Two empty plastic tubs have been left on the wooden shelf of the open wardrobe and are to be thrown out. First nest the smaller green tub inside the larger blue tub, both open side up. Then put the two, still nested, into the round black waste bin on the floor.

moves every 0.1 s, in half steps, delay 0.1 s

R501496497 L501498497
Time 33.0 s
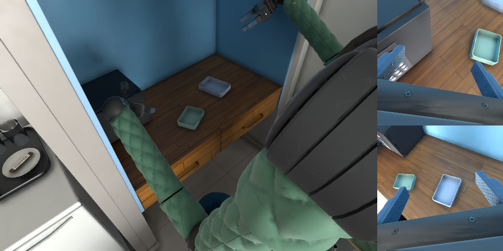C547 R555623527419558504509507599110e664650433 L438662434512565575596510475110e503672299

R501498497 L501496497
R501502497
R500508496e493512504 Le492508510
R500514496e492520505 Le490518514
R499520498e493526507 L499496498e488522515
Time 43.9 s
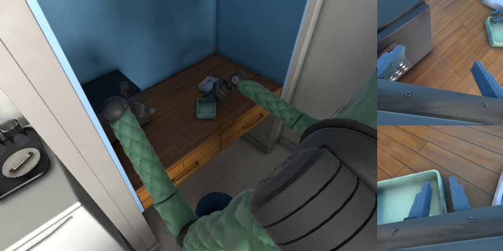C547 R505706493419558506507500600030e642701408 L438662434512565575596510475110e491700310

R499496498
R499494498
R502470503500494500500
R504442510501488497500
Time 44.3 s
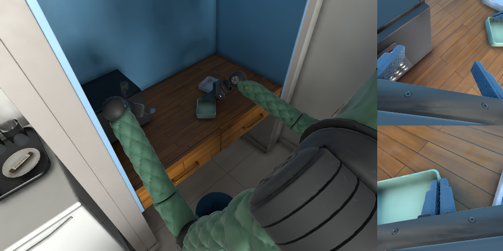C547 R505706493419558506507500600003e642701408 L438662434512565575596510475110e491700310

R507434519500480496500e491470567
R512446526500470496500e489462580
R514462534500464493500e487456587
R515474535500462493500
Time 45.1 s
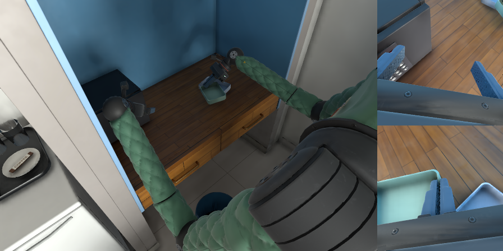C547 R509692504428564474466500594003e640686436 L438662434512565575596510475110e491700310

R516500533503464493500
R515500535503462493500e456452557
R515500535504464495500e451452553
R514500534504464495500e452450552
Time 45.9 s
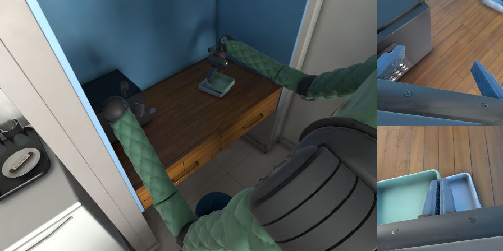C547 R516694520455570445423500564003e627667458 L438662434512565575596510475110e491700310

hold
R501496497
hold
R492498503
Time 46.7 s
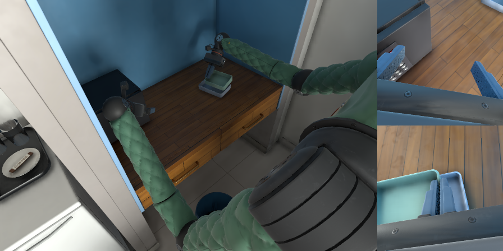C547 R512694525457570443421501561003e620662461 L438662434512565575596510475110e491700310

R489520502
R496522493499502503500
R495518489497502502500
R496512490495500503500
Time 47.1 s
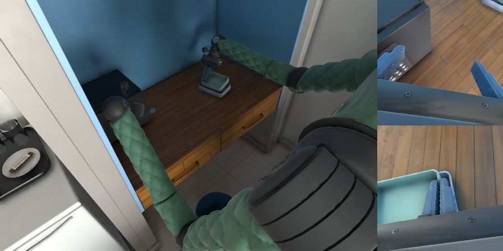C547 R509698527456569443421500561003e616661462 L438662434512565575596510475110e492700310

R498514494493500507500
R504520495489500509500
R508520497484500512500
R509516499486500511500
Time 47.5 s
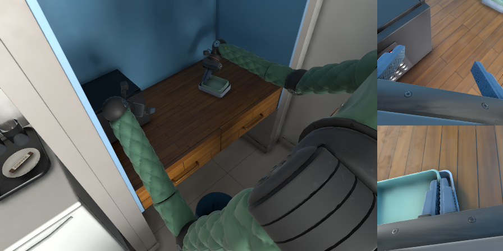C547 R509703525453564439421500561003e615662461 L438662434512565575596510475110e491700310

R505506497492500505500
hold
hold
R501496497
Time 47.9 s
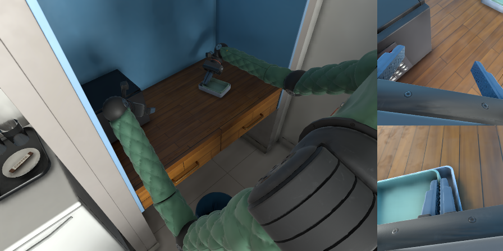C547 R510705526450557435421500561003e613663460 L438662434512565575596510475110e491700310

R501496497500500500518
hold
hold
hold
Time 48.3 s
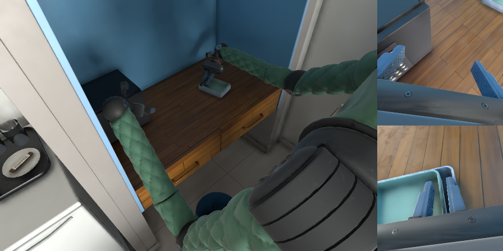C547 R510705526450557435421501561021e613663460 L438662434512565575596510475110e491700310

R500490500502506499500
R503474505505516497500e511510491
R507462507508526495500
R509468506509532492500
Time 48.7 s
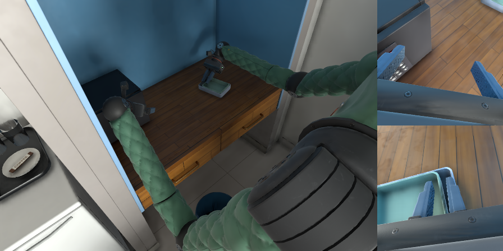C547 R510702527446559440426500567021e616664459 L438662434512565575596510475110e491700310

R510476508509536492500
R507486507506536491500
R508488509506536491500
R509490506506534491500e523520481
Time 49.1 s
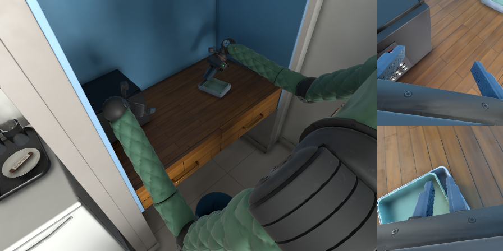C547 R512698528438566459445501584021e627670455 L438662434512565575596510475110e491700310

R512492507506534491500
R510494508505534490500
R513494509504536488500
R512494507502536489500
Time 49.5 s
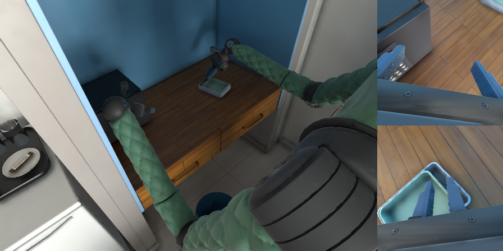C547 R514697531435572478468500595021e634674451 L438662434512565575596510475110e491700310

R510498505502534489500
R512496507502534489500e504510488
R512496507502534489500e501510490
R513498506501534487500e499508491
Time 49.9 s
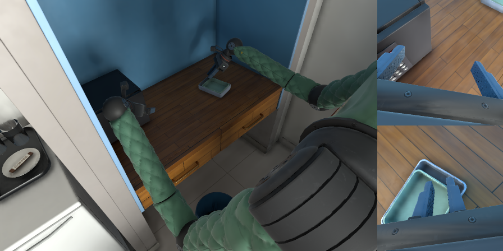C547 R517697533437578496493500600021e640676448 L438662434512565575596510475110e491700310

R513498506500536488500
R513498506500534488500
R513500506499534487500
R515502505497534488500
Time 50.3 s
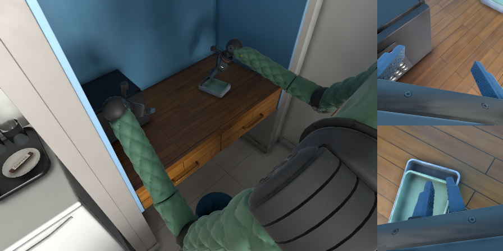C547 R519697534446583510519500598021e641678446 L438662434512565575596510475110e491700310

R514504503497534488500
R515506505497534488500e479508492
R515508505495536489500
R515518502495534489500
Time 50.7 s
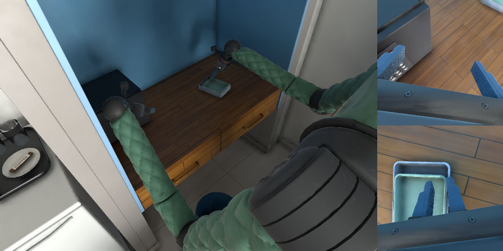C547 R523699536457588521543500590021e640679445 L438662434512565575596510475110e491700310

R513526501496530490500
R509536499496522493500
R504534500498514497500
R502518499
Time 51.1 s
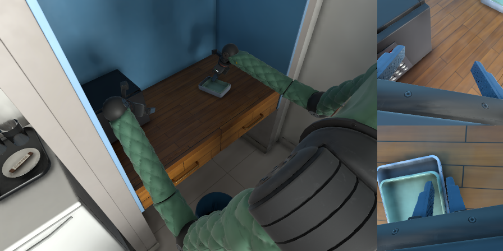C547 R525706537467591525560500580021e638681443 L438662434512565575596510475110e491700310

hold
hold
R502496499
R502496499500500500479
hold
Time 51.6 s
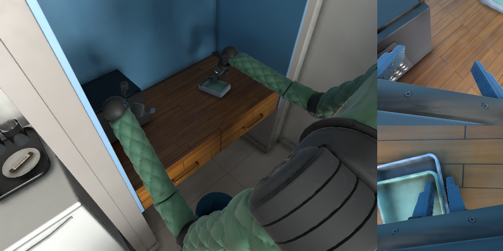C547 R525708537467591525561500579021e637682442 L438662434512565575596510475110e491700310

hold
hold
hold
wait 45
R502484492
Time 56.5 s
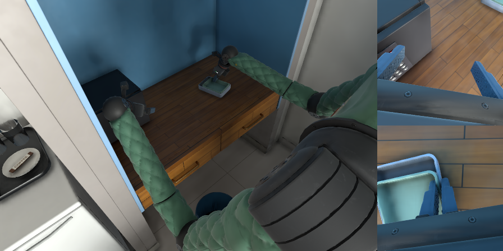C547 R525708537467591525561500579007e637682442 L438662434512565575596510475110e491700310

R503456479e494498502
R507434460500496500500e503500501
R511428436498494501500e516504495
R517442415498492501500e528512484
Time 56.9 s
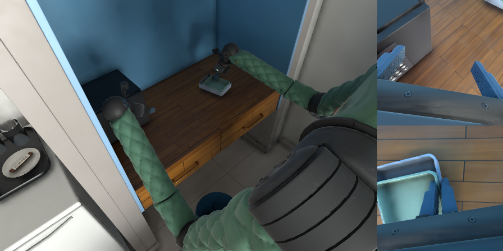C547 R526701533467591525560500580007e639682441 L438662434512565575596510475110e492700310

R519464400498492501500e536518470
R521488392498492501500e539522461
R521496387497490502500e543524456
R522498386497490502500e540524455
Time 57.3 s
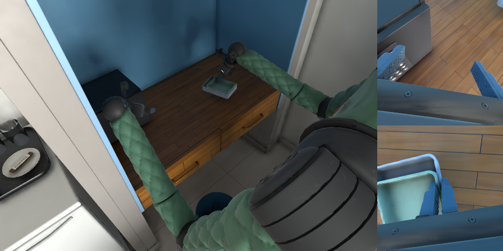C547 R530693513465591523556501583007e648686435 L438662434512565575596510475110e491700310

R522498386498490501500e539522454
R521498387498490501500e538518455
R521498387497490502500e538516455
R522498389497490502500e536516456
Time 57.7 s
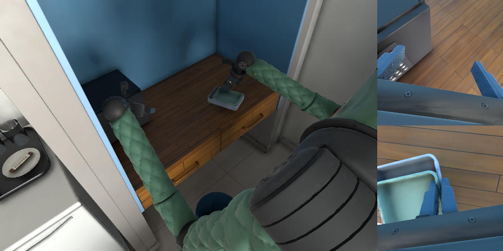C547 R535693489462590520550502587007e659690424 L438662434512565575596510475110e491700310

R521498387498490501500e536514456
R521498387497490499500e535512454
R522498386496490500500e534510452
R521502387497490502500e535510451
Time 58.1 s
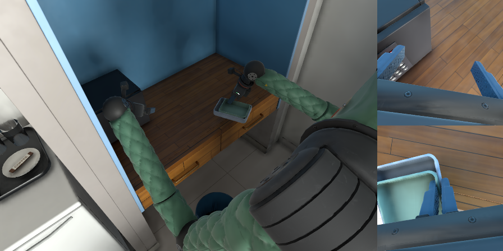C547 R539693466460590516543503590007e668693414 L438662434512565575596510475110e491700310

R515510389498490501500e533512451
R508524393498488501500e527510450
R500544396497488502500e525512446
R491560408497488502500e519512448
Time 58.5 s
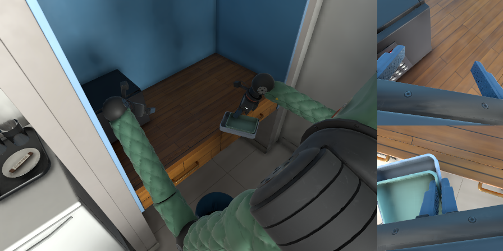C547 R543695443458590511536505593007e676695403 L438662434512565575596510475110e491700310

R481576422497486502500e508512452
R474584436496486500500
R471588447496488500500
R470592453497490502500
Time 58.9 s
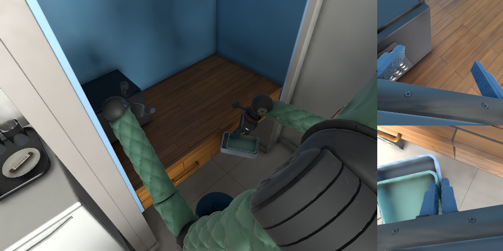C547 R539711426456590505527508596007e679698392 L438662434512565575596510475110e491700311

R468592454497490502500e485512469
R468592454497488502500e480514472
R468594454497488502500e479514478
R469594456497488502500e475514480
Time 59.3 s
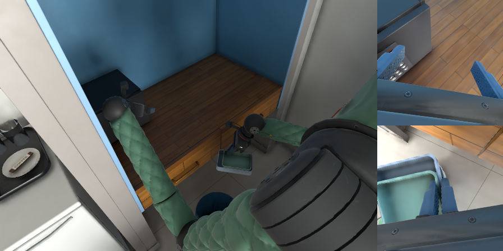C547 R532732417455589499519510598007e677700386 L438662434512565575596510475110e491700311

R468592457496488500500
R469594456496488500500
R468594454497490502500
R469592456497490502500
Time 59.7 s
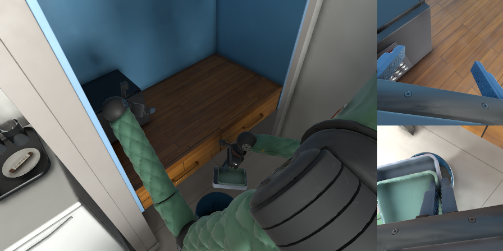C547 R525753407455589493510513599007e672703382 L438662434512565575596510475110e491700311

R468594454497488499500
R470588457497488499500
R471586459496490500500e455512489
R474578462497490502500e455512486
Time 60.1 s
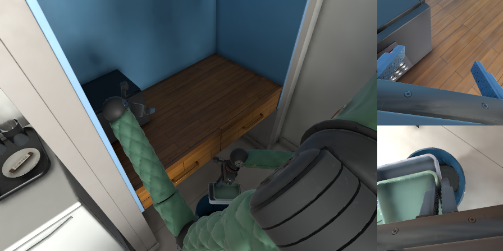C547 R518773398456589488502515599007e665705380 L438662434512565575596510475110e491700311

R477566467498492501500e460510493
R485546476498494501500e468506499
R495520489e482504502
R501502497
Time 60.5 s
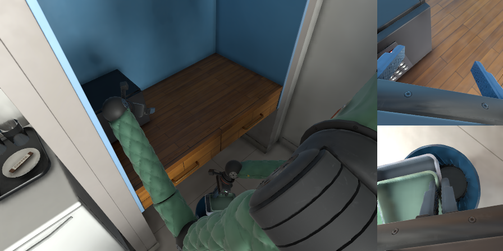C547 R513788391456588483496517598007e657707377 L437662434512565575596510475110e491700311

hold
hold
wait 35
R494516494504492500500
R487538491510484501500
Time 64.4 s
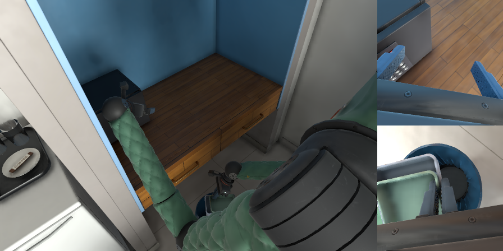C547 R513789391456588483496517598007e657708377 L437662434512565575596510475110e491700311

R483558487514478503500
R481570486514476503500
R483580487515478502500
R485584491514482500500
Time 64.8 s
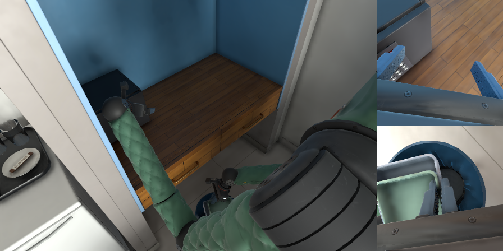C547 R510801388457589484481508598007e650708380 L437662434512565575596510475110e491700311

R490588492512486500500
R495588496510490501500
R499590498510492501500
R499586498509494499500
